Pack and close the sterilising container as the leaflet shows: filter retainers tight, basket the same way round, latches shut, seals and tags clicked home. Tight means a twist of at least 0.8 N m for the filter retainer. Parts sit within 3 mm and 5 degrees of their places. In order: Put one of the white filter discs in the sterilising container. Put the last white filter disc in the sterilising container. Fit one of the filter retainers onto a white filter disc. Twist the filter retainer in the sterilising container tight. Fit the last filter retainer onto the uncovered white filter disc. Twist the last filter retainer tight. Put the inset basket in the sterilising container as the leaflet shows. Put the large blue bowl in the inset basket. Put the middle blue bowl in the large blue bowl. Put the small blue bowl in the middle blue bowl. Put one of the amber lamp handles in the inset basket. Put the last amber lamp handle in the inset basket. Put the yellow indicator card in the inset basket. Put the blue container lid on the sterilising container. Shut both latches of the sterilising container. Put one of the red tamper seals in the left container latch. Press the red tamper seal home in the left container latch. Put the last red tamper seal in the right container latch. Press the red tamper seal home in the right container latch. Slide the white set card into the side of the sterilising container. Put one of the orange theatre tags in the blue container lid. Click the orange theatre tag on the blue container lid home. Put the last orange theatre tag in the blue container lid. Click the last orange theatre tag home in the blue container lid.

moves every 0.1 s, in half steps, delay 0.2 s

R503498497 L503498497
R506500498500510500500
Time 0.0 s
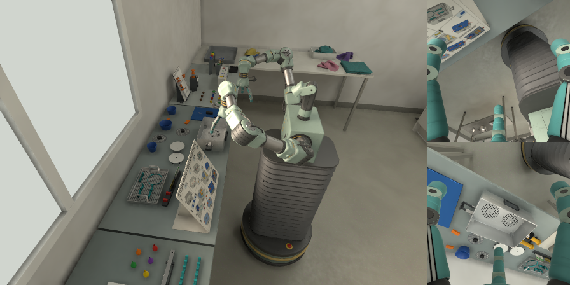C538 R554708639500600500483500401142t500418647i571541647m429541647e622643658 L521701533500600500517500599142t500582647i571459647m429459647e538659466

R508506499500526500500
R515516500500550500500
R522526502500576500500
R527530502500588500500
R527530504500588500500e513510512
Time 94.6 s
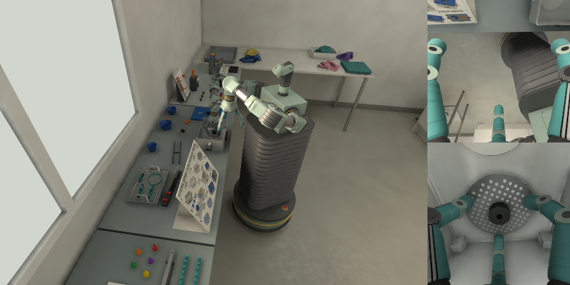C538 R507779634500600500421500561076t500453647i540523646m460523646e514706703 L526701548500600500465500594142t500582647i571459647m429459647e573659499

R502502500500382500500
R502508498500402500500
R502514498500436500500e493488489
R502516498e493496489
R504514501e495506489
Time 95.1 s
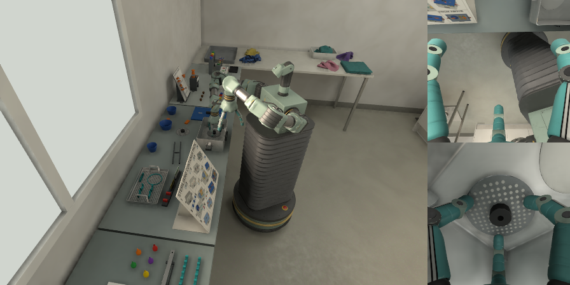C538 R507780635500600500404500473077t500453647i540523646m460523646e514702702 L526701548500600500465500594142t500582647i571459647m429459647e573659499

Ri502500501m500502501e497512493
hold
Ri503499502
Ri504499502m501503502
R504514503503506496500
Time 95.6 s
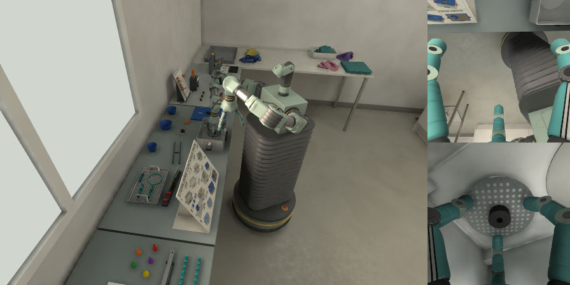C538 R507781634499600500408499460077t500453647i539524645m459522646e514701701 L526701548500600500465500594142t500582647i571459647m429459647e573659499

R504514501503538496500m501504502
R504514501501574496500i504500502
R504514501501610496500i504501502m500503501
R504514503501630496500i504503502
R504514503501640496500t500502499m500501501
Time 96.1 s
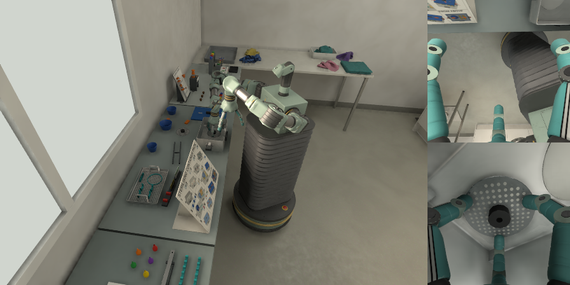C538 R507781634499600500403499477078t500452647i540521646m460525647e514702701 L526701548500600500465500594142t500582647i571459647m429459647e573659499

R502514502500642498500t500503499i504504501m500500501
R502516502500644498500i504505501m499499501
R501514504498644498500t500500501
R503514505498644498500t500499501i504506501m499498501
R503514505498644498500i503506501
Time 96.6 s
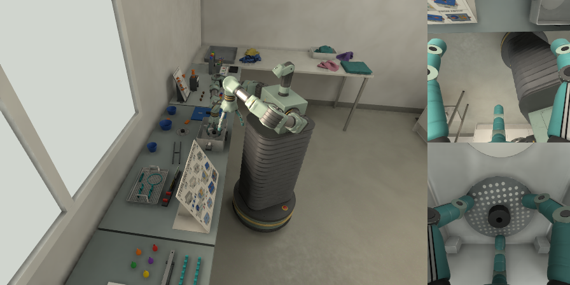C538 R507781634499600501428498569077t500454646i541520647m460526647e514708702 L526701548500600500465500594142t500582647i571459647m429459647e573659499

R503514505498644500500m499497501
R503514505498644500500i502506501m498497501
R504514503498644500500t500499500m498497501
R504514503498646500500m498497501
R504514503500646500500i501503500
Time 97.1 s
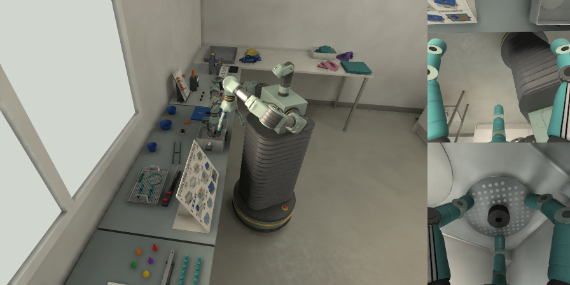C538 R507781634500600501524499597079t500454647i542524647m460525647e515714703 L526701548500600500465500594142t500582647i571459647m429459647e573659499

R503514505500644500500
R503514505500644502500i501501500
R503514505502644502500i499497500
R502512502502646500500t500501500i500498500m500498501
R502512502502646500500t500505499i495495499m506496499e507534495
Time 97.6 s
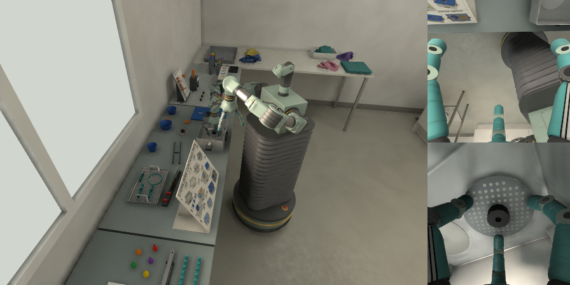C538 R507781634501600500596499527080t500453647i543527647m460523646e517721704 L526701548500600500465500594142t500582647i571459647m429459647e573659499

R501512504504646501500t500509499i490493499m511494499
R503512505504644499500t500510499i489492498m512493498
R504510503502644498500t500506500i492495499m508495499
R502510502502642500500t500501500i494497499m502498500
R502510502500630500500t500498501i496498500m497501501
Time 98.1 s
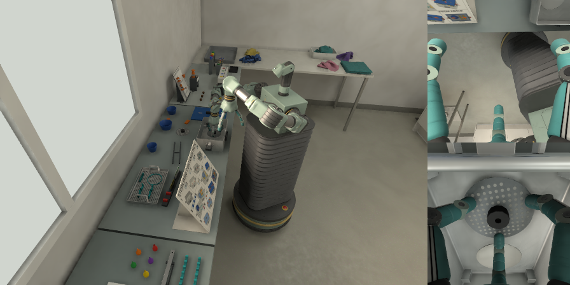C538 R507781634500600500571500429070t500459646i542523647m465520645e519728704 L526701548500600500465500594142t500582647i571459647m429459647e573659499

R502508502500610500500t500497501i497499500m495502501
R502498502500572500500t500496501i498499500
R502488502500532500500i499500500m494503501
R500488502500480500500
R500488502500434500500t500496500i498500500m493504501
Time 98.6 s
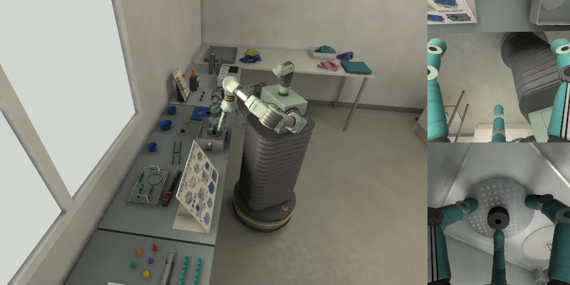C538 R508781634500600500492501400068t500459646i542524646m468519645e520734702 L526701548500600500465500594142t500582647i571459647m429459647e573659499

R502494500500398500500t500496500
R504496501500378500500
R504496499500368500500t500499500
R502496500500364500500
R502496500500362498500
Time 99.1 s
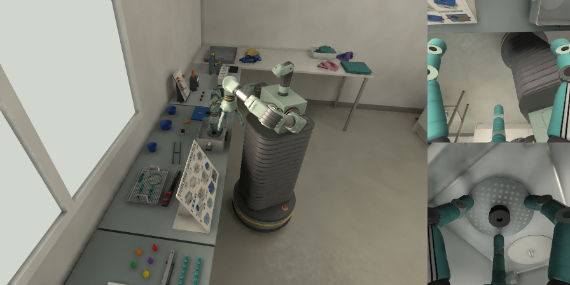C538 R507780635500600501539500408078t500453646i541524646m460523646e519730703 L526701548500600500465500594142t500582647i571459647m429459647e573659499

R502498498500362498500
R502498498500364500500
R502498498498364500500
R502496500498364500500
R502496500500362500500
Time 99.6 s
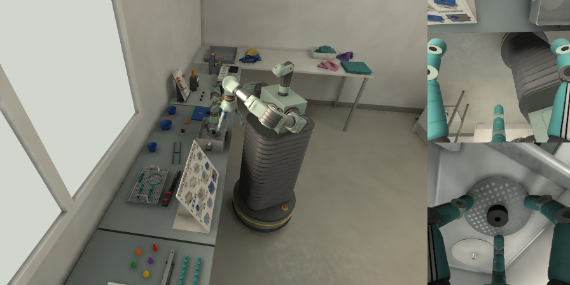C538 R507780635500600501599500486078t500453646i541524646m459524646e517722704 L525701548500600500465500594142t500582647i571459647m429459647e573659499

R502496500500362500500
R502498500500362500500
R502498500500364500500
R502498498500364500500
R504496499500364500500
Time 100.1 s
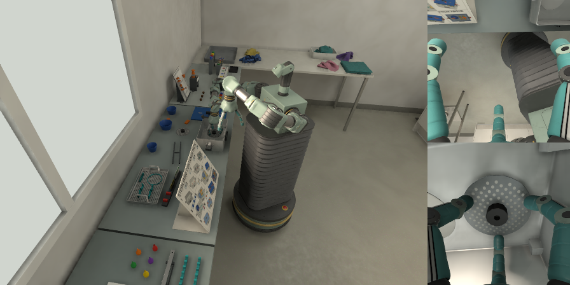C538 R507780635500600500563500578078t500453646i540524646m459524646e516715704 L526701548500600500465500594142t500582647i571459647m429459647e573659499

R504496499500362500500
R502496498500362498500
R502498500500366498500
R502498500500380500500
R502498500500398500500
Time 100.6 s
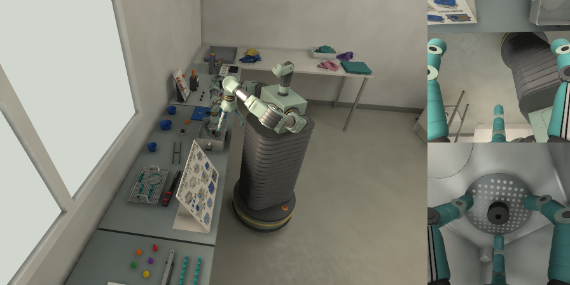C538 R507780635500600500466500594078t500453646i540524646m459524646e515710703 L526701548500600500465500594142t500582647i571459647m429459647e573659499

R502496498500434500500
hold
hold
R502498500500498500500
hold
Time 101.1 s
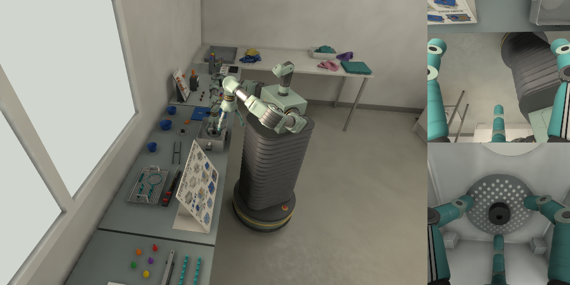C538 R507780635500600501415500553078t500453646i540524646m459523646e514706702 L526701548500600500465500594142t500582647i571459647m429459647e573659499

hold
R504496501500460500500t500501500i499499500m501499500
R504496501500422500500i500499500m501500500
R502496498498398500500
R502498498498400500500
R502508498500430500500
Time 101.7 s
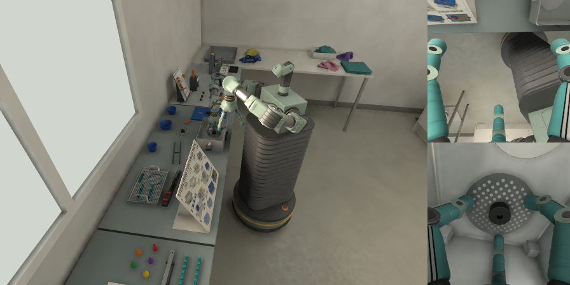C538 R507780635500600501406500534077t500454646i540523646m460523646e514705702 L526701548500600500465500594142t500582647i571459647m429459647e573659499

R502518500500470500500
R502518500500522500500
R504512501500564500500
R504512501500598498500i500502501
R502510500500616498500m500499501
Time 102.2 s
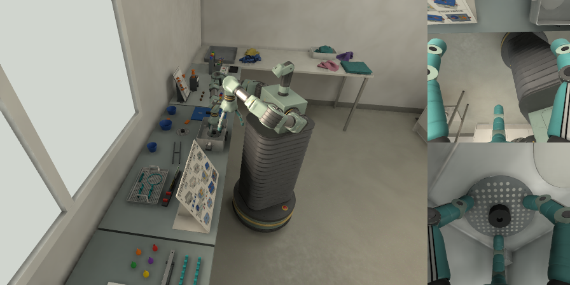C538 R507781634500600500400500493076t500454646i540522646m460524646e514703702 L526701548500600500465500594142t500582647i571459647m429459647e573659499

R502510502500624498500i500502501
R502510502500628498500
R504510503500630498500t500499500i501504501
R503510505500630500500
R503510505500630500500i501504501m501498501
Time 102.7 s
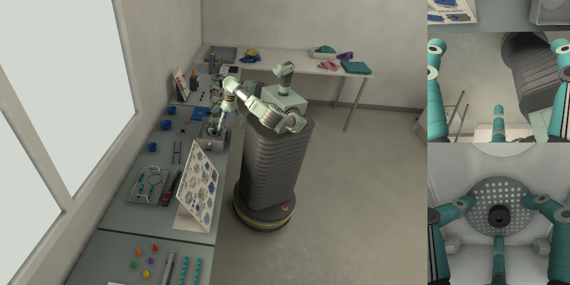C538 R507781634500600500426499567076t500454646i540521646m459524646e514708703 L526701548500600500465500594142t500582647i571459647m429459647e573659499

R503510505500628500500t500500501
R504510503498628500500t500500501i500504501m501498502
R504512503500628500500i500504501
R502518502505620497500
R502524502509608493500
